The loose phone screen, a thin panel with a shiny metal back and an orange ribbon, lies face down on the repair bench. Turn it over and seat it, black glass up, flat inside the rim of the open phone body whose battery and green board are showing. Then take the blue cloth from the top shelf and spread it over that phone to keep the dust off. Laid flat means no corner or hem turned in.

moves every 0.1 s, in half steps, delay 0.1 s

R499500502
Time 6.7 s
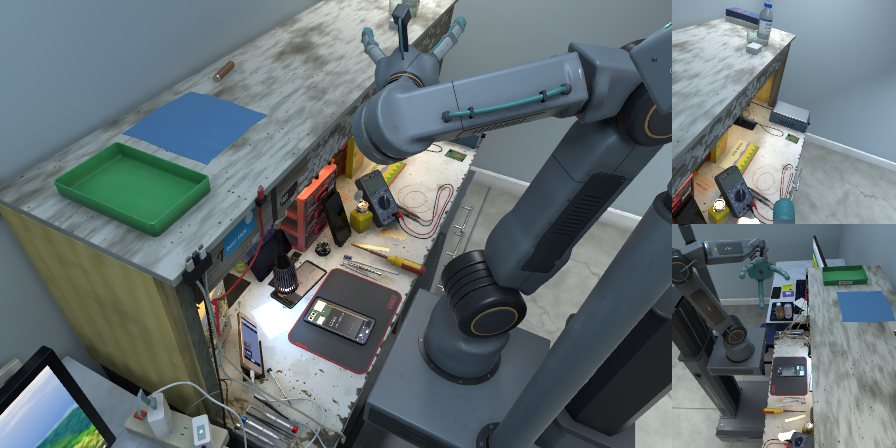C543 R536573427523507597593529476142t500418647i571541647m429541647e599560377

hold
R502502501497502497500
R505504504494502492500
R509506505489504488500
R513510506484506481500
R516514506479508475500
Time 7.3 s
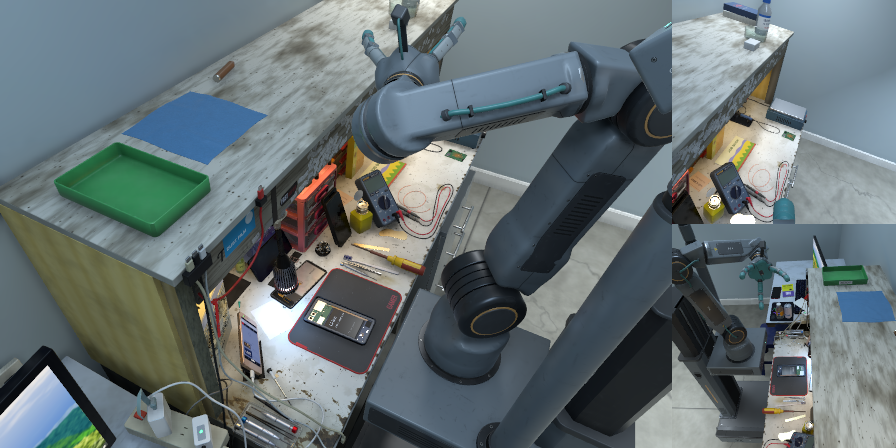C543 R536574428524509597593526475142t500418647i571541647m429541647e599560376

R522518505473510470500
R525522505467510464500
R529524503460510461500
R530528502454508456500
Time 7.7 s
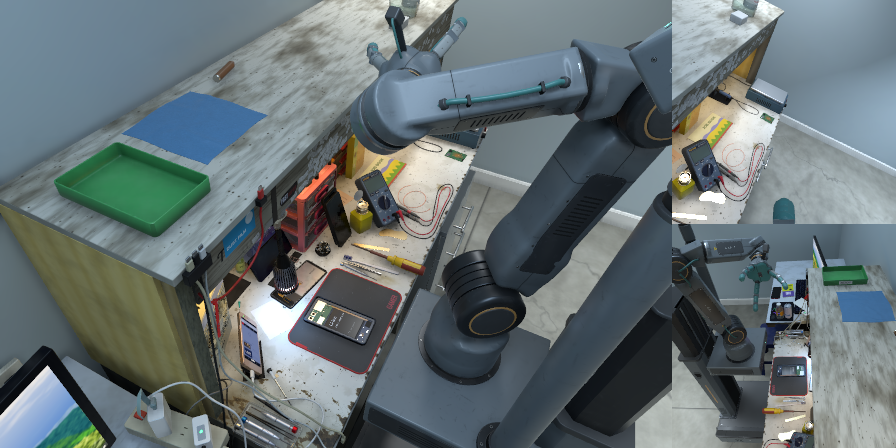C543 R540576428530517594594509468142t500418647i571541647m429541647e599560375

R531530497446506452500
R531534495439502451500
R532534490433500449500
R531536485428494449500
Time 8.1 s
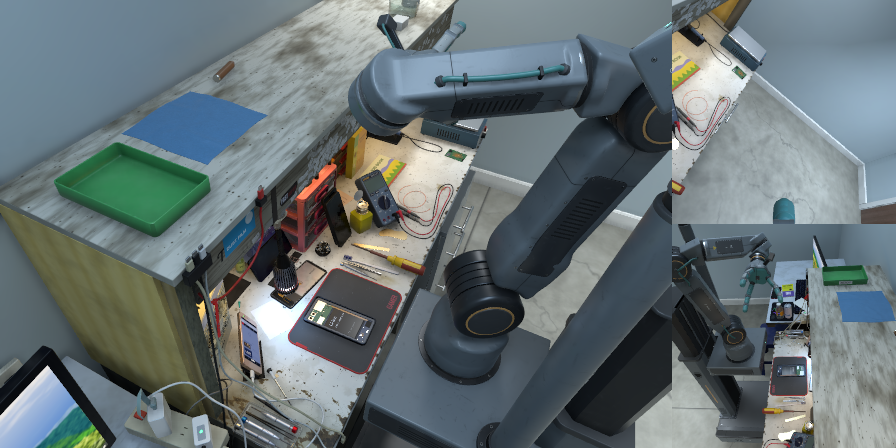C543 R545581428540532586591477467142t500418647i571541647m429541647e598560373

R528536479421490451500
R525536474415482455500
R519532469411476456500
R513530466409468462500
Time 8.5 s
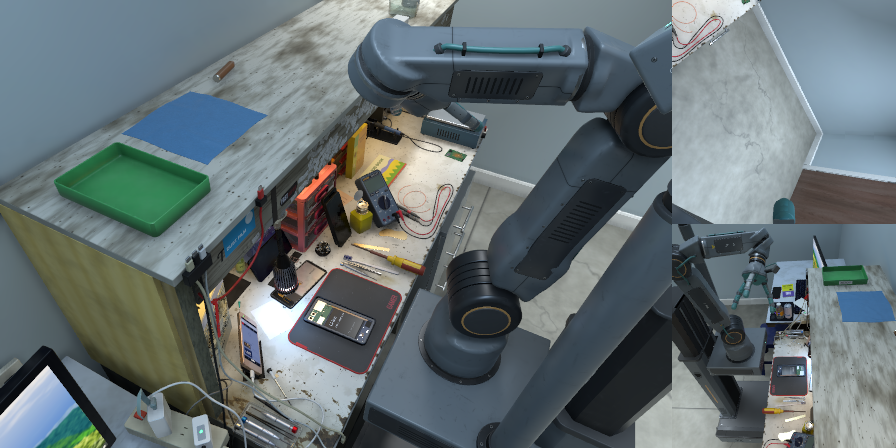C543 R550588424548552570582444486142t500418647i571541647m429541647e597559370

R507526461406460468500
R501524459406452475500
R493518455405446483500
R486512454407438489500
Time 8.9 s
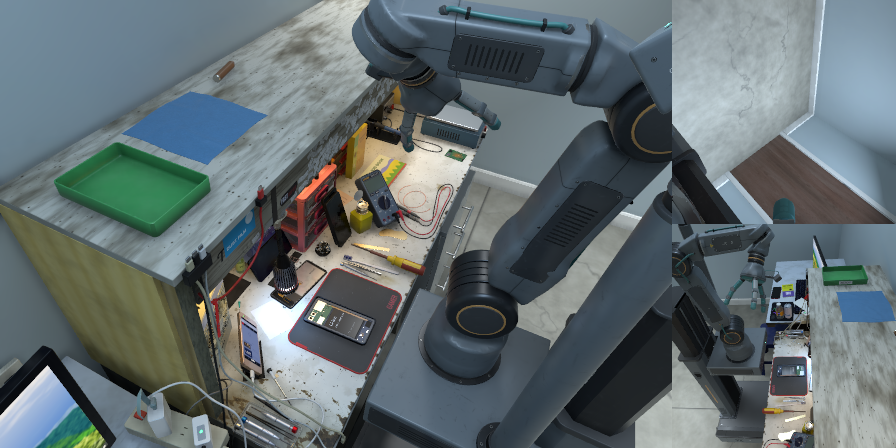C543 R552593418549573548568434531142t500418647i571541647m429541647e596559367

R481506455412430496500
R478502455417422503500
R475498458423416508500
R474494460429412513500
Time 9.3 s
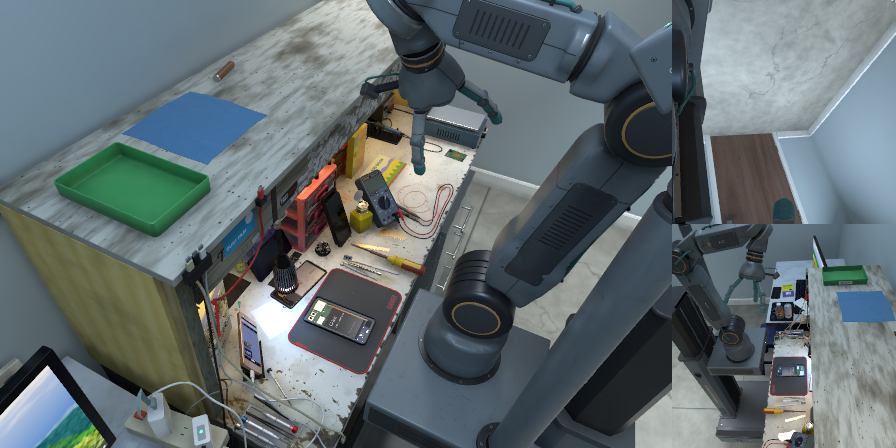C543 R549595410539589524546458579142t500418647i571541647m429541647e594559363

R471492463436408517500
R472488466444406520500
R472486468449404523500
R472484468457404526500
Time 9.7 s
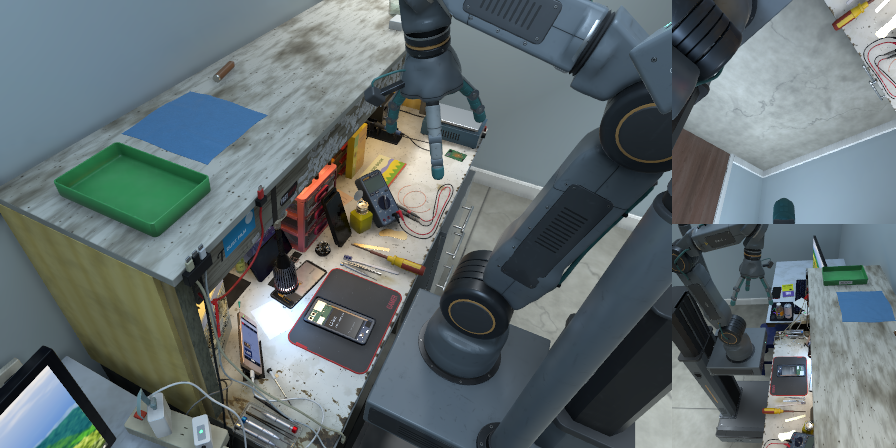C543 R545595404527596508510489599142t500418647i571541647m429541647e592559361

R470482470463406529500
R471480473469408531500
R472478474473412532500
R472476477477416533500
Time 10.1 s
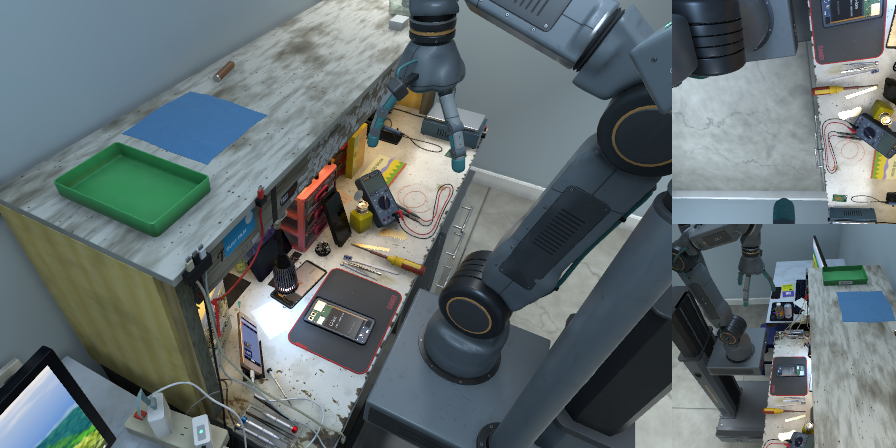C543 R540592398511599493455511589142t500418647i571541647m429541647e591559359

R474476478480422533500
R476476482484426534500
R477476483489432532500
R478478486491438532500
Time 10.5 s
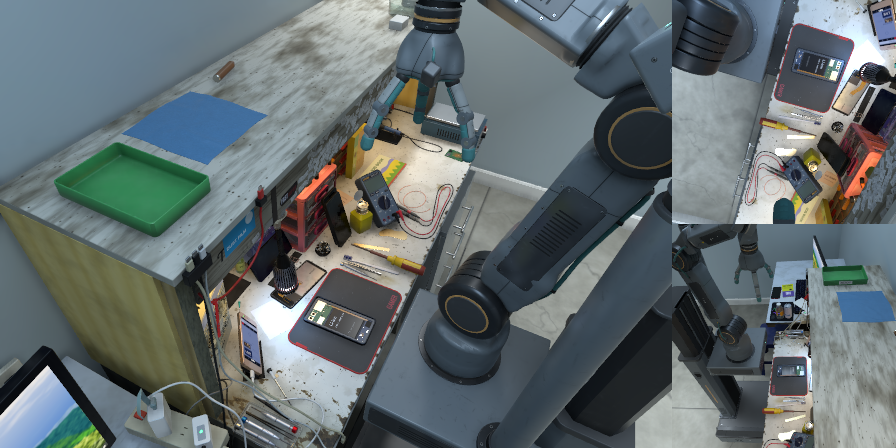C543 R535589394498599484421509560142t500418647i571541647m429541647e590559357

R479478488494444529500
R482480490497450526500
R486482491498456524500
R488484493499464520500
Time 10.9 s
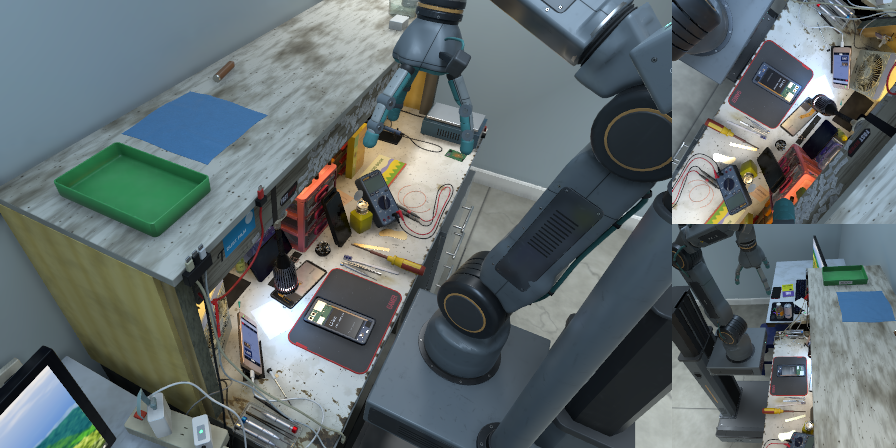C543 R532585391489597478405496532142t500418647i571541647m429541647e590559356

R490486494499472517500
R493490496500478513500
R496492499501486508500
R497496500
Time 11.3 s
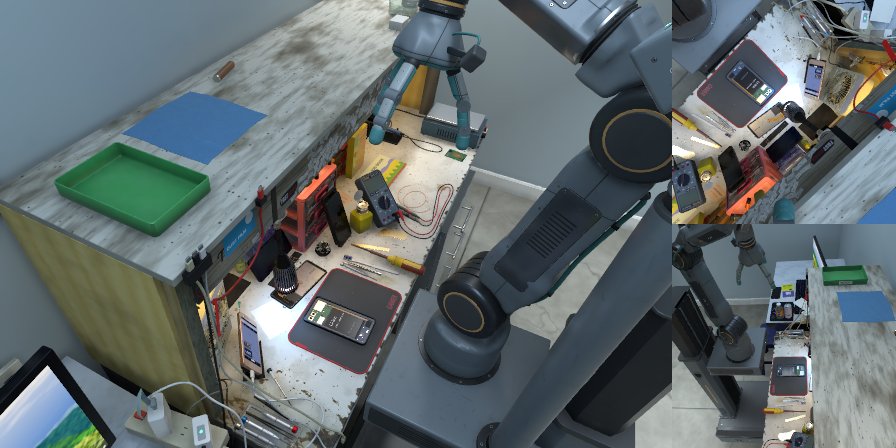C543 R530583390484596475402488517142t500418647i571541647m429541647e589559356

hold
hold
hold
hold
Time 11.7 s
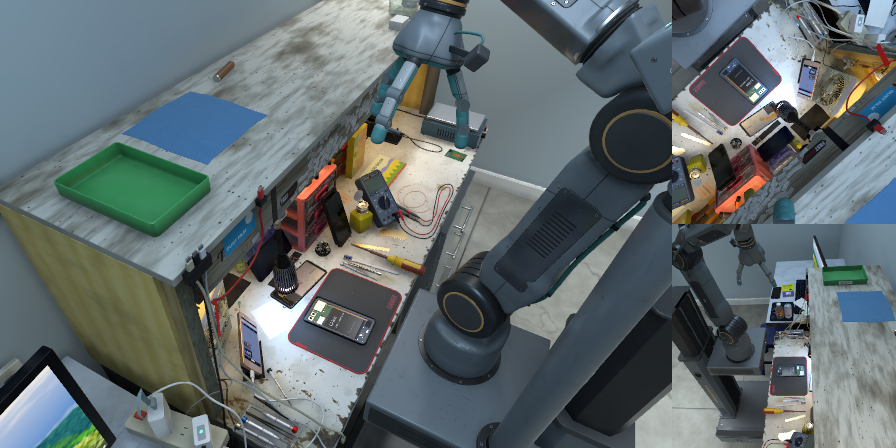C543 R530583390482595475402485512142t500418647i571541647m429541647e589559355

hold
R497498503
hold
hold
